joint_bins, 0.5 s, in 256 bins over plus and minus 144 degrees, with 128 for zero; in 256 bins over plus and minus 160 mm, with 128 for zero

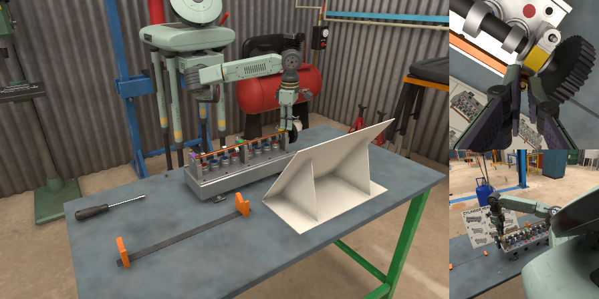R joints 40 113 -79 87 -67 101 19, 742 74 185, 0 0 -100, -55 84 0, 6. Torso joints 602. Base. Camera 1553 -669 652, -77 44 -47, 51 86 -3

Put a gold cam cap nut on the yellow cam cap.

128 129 127 128 128 127 177 10 128 128 128 128
